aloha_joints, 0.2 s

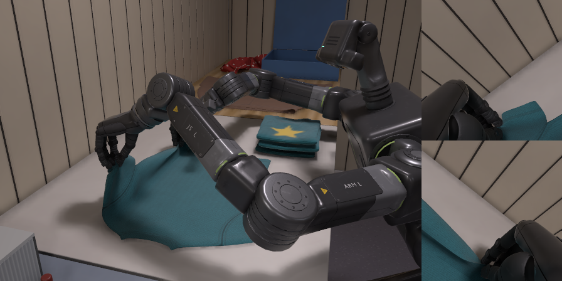R joints 118 30 -81 106 -132 95 -99, 641 -101 42, 23 -4 -97, 95 -20 23, 0, tips 16 41 125, 22 54 127, 3 49 126, -12 47 122, -28 49 110. L joints 116 37 -66 83 63 -74 32, 730 182 114, 23 -4 -97, -95 20 -24, 0, tips 14 -38 125, 22 -51 126, 4 -48 125, -12 -47 122, -28 -49 110. Torso joints 69. Base. Camera 437 944 479, 10 -92 -38, -99 -10 -1
[2.020, 0.651, -1.145, 1.448, 1.093, -1.288, 0.551, 0.00, 0.014, -0.038, 0.125, 0.022, -0.051, 0.126, 0.004, -0.048, 0.125, -0.012, -0.047, 0.122, -0.028, -0.049, 0.110, 2.067, 0.532, -1.417, 1.854, -2.300, 1.659, -1.720, 0.00, 0.016, 0.041, 0.125, 0.022, 0.054, 0.127, 0.003, 0.049, 0.126, -0.012, 0.047, 0.122, -0.028, 0.049, 0.110, 0.069, 0.000, 0.000, 0.000]

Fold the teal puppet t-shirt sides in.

[2.004, 0.721, -1.124, 1.581, 1.072, -1.294, 0.611, 0.00, 0.022, -0.084, 0.096, 0.018, -0.023, 0.111, 0.005, -0.035, 0.117, -0.012, -0.046, 0.122, -0.028, -0.049, 0.110, 2.070, 0.539, -1.428, 1.903, -2.338, 1.675, -1.686, 0.00, 0.022, 0.086, 0.095, 0.019, 0.027, 0.112, 0.006, 0.035, 0.117, -0.012, 0.047, 0.122, -0.028, 0.049, 0.110, 0.069, 0.000, 0.000, 0.000]
